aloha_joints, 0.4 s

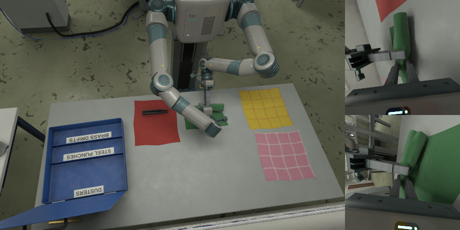R joints 79 7 -103 58 132 -107 -37, 504 -22 927, -82 1 -57, 57 0 -82, 14. L joints 95 3 -129 134 33 -98 53, 512 16 928, 75 -1 -66, -66 0 -75, 24. Torso joints 753. Base. Camera 1103 -310 2045, -45 9 -89, 12 99 4
[1.656, 0.046, -2.249, 2.337, 0.574, -1.703, 0.925, 0.19, 1.386, 0.120, -1.802, 1.014, 2.304, -1.865, -0.654, 0.11, 0.753, 0.000, 0.000, 0.000]

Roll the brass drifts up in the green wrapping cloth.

[1.657, 0.048, -2.246, 2.335, 0.579, -1.695, 0.920, 0.08, 1.388, 0.124, -1.803, 1.029, 2.297, -1.854, -0.645, 0.23, 0.753, 0.000, 0.000, 0.000]
